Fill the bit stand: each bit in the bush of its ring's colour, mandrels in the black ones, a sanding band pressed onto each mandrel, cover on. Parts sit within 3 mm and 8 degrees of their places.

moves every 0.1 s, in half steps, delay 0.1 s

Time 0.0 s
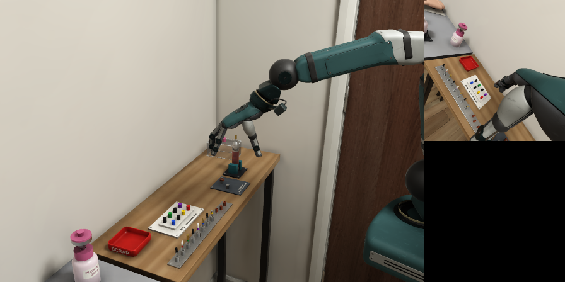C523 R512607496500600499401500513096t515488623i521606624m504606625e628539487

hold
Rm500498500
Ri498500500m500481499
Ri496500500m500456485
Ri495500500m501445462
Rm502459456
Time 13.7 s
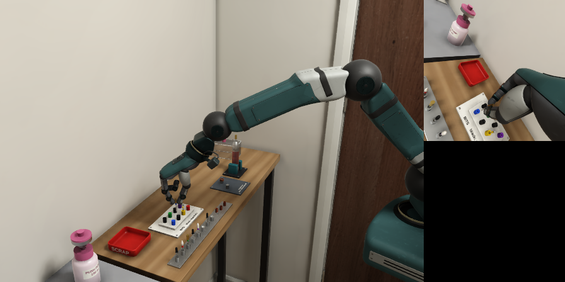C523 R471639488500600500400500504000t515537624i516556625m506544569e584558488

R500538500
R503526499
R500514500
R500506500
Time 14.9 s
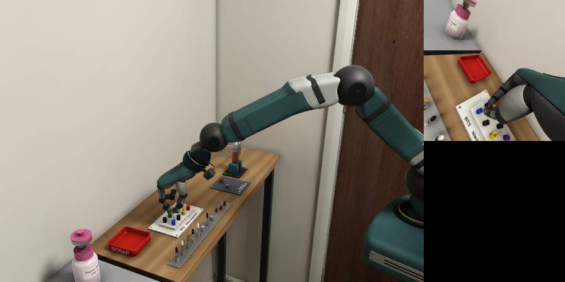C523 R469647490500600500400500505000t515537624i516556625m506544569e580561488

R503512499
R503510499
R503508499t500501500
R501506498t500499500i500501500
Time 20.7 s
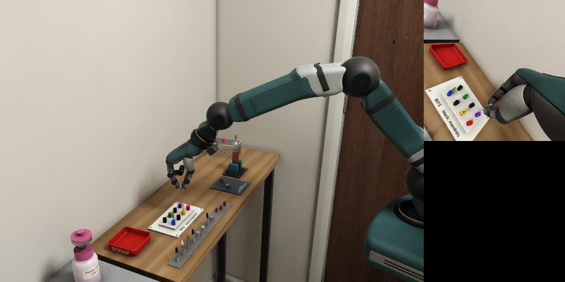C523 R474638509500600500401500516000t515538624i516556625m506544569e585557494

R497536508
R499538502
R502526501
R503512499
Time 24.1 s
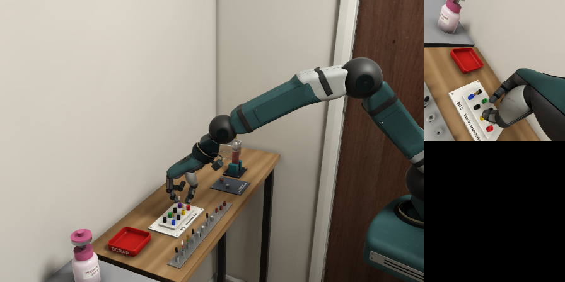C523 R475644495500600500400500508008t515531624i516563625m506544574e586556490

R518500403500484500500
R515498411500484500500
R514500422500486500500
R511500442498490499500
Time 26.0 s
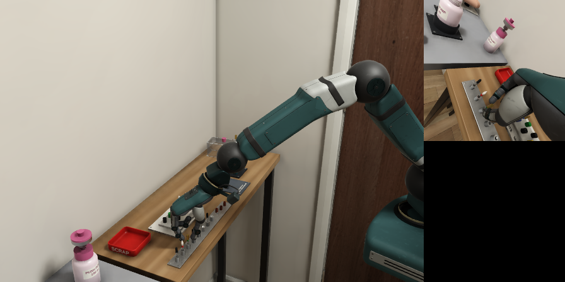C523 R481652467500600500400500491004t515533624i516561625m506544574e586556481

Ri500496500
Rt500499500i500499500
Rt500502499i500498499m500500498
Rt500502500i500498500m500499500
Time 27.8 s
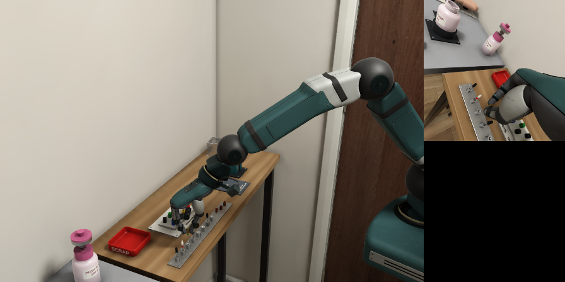C523 R481646467500600500400500491000t515537624i516556625m506544569e588555481

R486454534500506500500
R475474558500510500500
R467490574500514500500
R463500586500516500500
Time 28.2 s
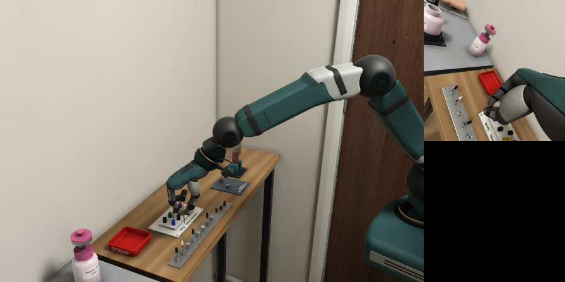C523 R477638475500600500400500496000t515537624i516556625m506544569e589554483

R463502586500514500500
R468500580500512500500
R472500570500510500500
R480500554500508500500
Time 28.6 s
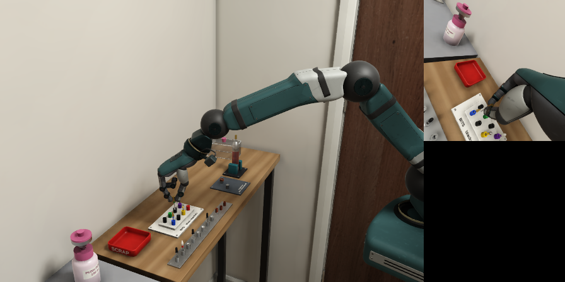C523 R470638492500600500400500506000t515537624i516556625m506544569e583558488

R487502537500506500500
R493520517
R497536508
R501538503502500501500
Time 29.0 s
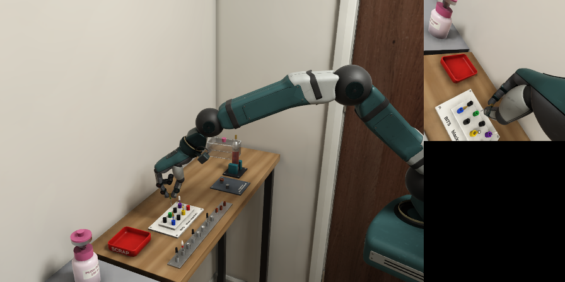C523 R467641498501600500400501509000t515537624i516556625m506544569e580561491

R502526501
R501512498
R500504500
R500500500500500500500
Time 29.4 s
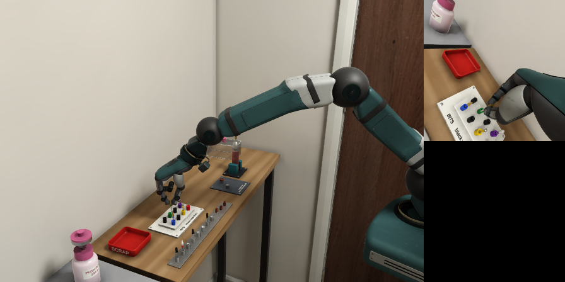C523 R467645498500600500400500509000t515537624i516556625m506544569e579562491

hold
R500500500
R495502504
R490504508
R491506506500502500500
R498508503
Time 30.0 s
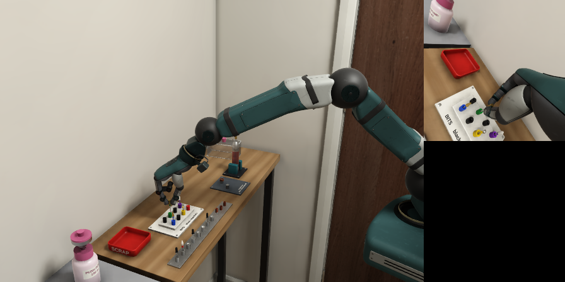C523 R466646499500600500400500509000t515537624i516556625m506544569e578563491

R502508501
R503512499
R503512499
R504510498i500499500
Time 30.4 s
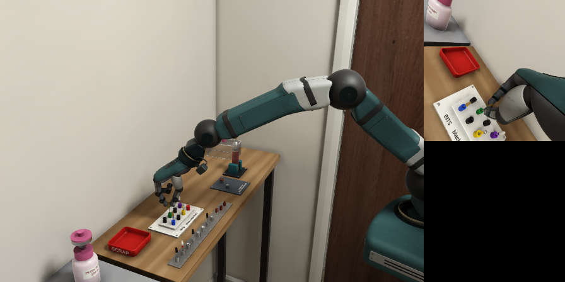C523 R466648499500600500401500510000t515537624i516556625m506544569e577564492

R503508499t500501500
Rt500499500i500501500
R500502500t500497500i500503500
hold
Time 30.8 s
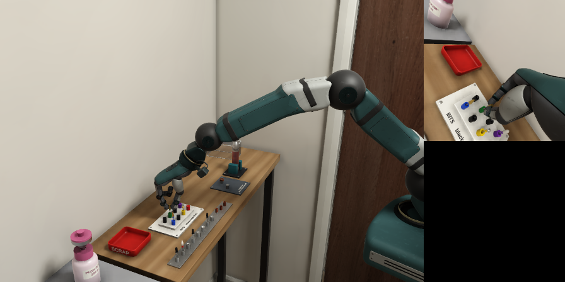C523 R466650499500600500400500510000t515536624i516556625m506544569e577564492

hold
R500500500t500498500i499503500m500500502
Rm500499503
Rm500499503
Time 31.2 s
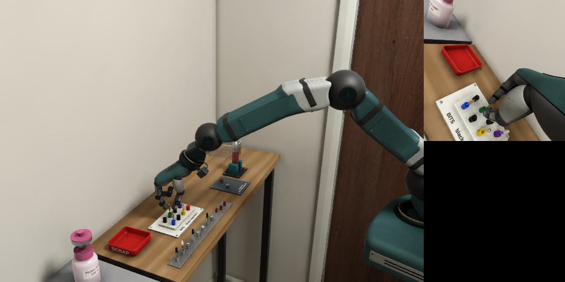C523 R466650499500600500400500510003t515534624i516559625m506544570e577564492

R500496500t500499501m500500502
R500476500m500500502
R502456497i500501500
R506464480500496500500
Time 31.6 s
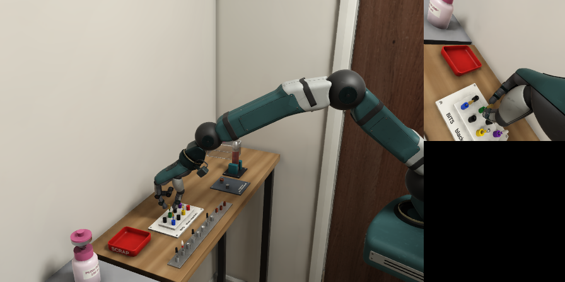C523 R466648499500600500400500510005t515532624i515561625m507543573e577564492

R513488460500492500500t500498500i500502500
R520500431500488500500
R527500407500484500500
R530498395500482500500
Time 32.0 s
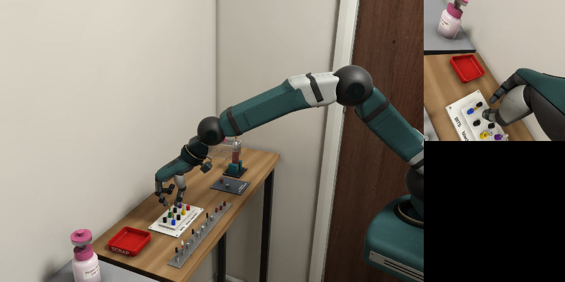C523 R469644491500600500400500505007t515531625i516562625m507543574e580561489

R530500395500482500500
R528500405498484499500
R523500416498486499500
R517500436500490500500
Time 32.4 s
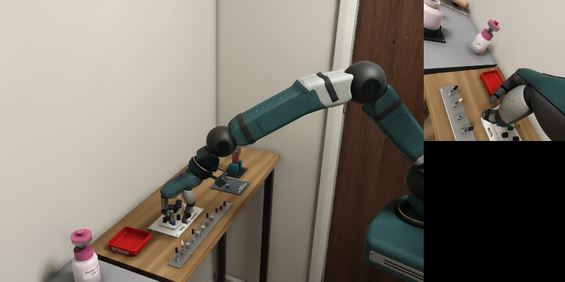C523 R475644470500600500400500492008t515530625i516563625m507543574e585557482

R513504456500492500500
R507522476
R502542489
R501544498
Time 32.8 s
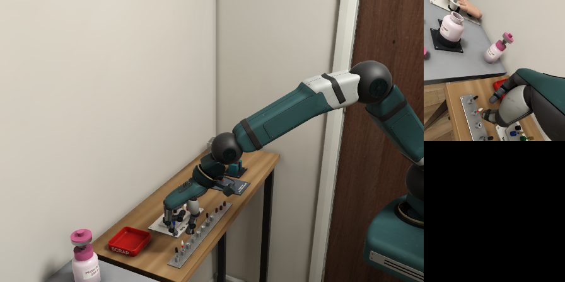C523 R478645461500600500401500486008t515530625i516563625m507543574e586557479

R500530500
R500514500
hold
hold
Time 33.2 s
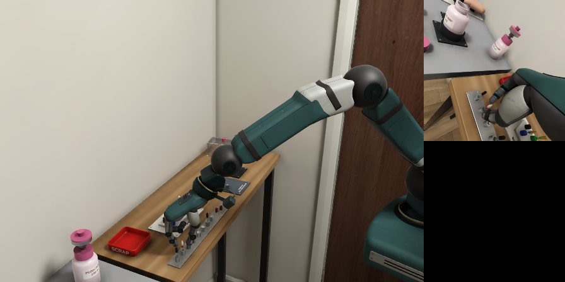C523 R478652460500600500401500486008t515530625i516563625m507543574e583559478

hold
Rt501504499i500499500
R502498501i500498500m500500498
Rt500505500i500496500m500501500
Rm500500501
Rt500503500i500496500
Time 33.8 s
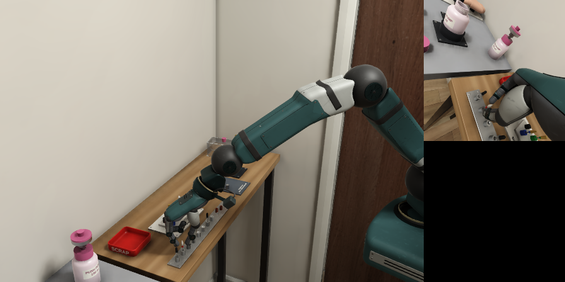C523 R478652460500600500401500487003t515534624i516561625m507543573e583558478

Rt500500499i500499500
Rt500502499i500498499m500500498
Rt500502500i500498500m499500500
Rt500501500i500498500m500500499
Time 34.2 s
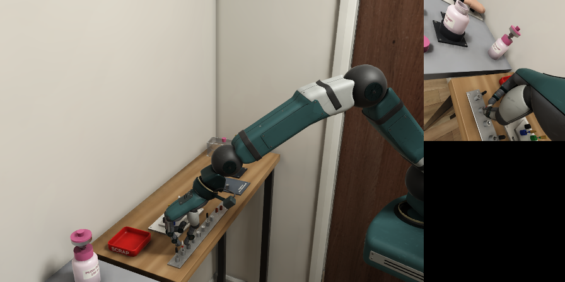C523 R478652461500600500401500487000t515537623i516557625m507543574e583558478

Rm500500498
Rt500501500i500498500
Rm500500497
hold
Rt500502500i500498499
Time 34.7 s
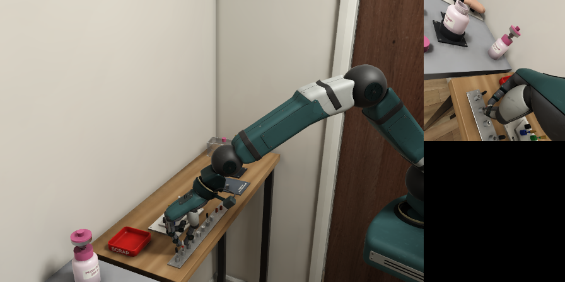C523 R478652461500600500401500487000t515537624i516556625m506543571e583558478

hold
Rt500503499
R500494500
R500482500
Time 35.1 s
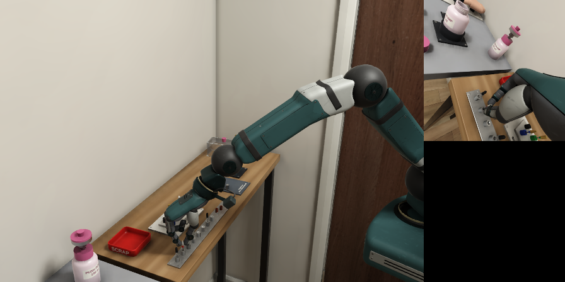C523 R478652461500600500401500487000t515538624i516555625m506543570e583558478

R500464500
R502450501
R500444510500502500500
R501448527500506500500
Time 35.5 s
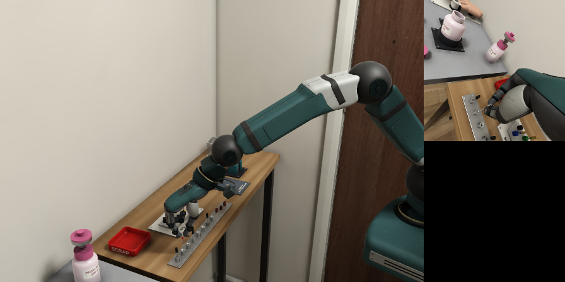C523 R478644461500600500401500487000t515538624i516556625m506543570e586556479

R503464553500510500500
R503482577500514500500
R504496594500516500500
R504500602500518500500
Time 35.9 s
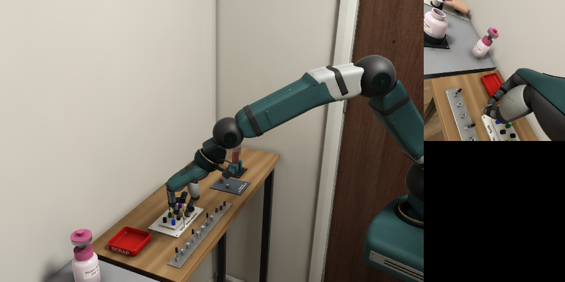C523 R478638473500600500400500495000t515538624i516556625m506543570e589554482

R505500603500518500500
R504500604500518500500
R503502599500516500500
R503502589500514500500
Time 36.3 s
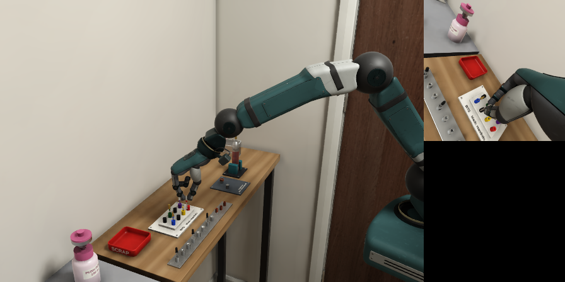C523 R479638494500600500400500508000t515538624i516556625m506543570e590553488

R503500570500512500500
R504498551500508500500
R503510531
R502530516500502500500
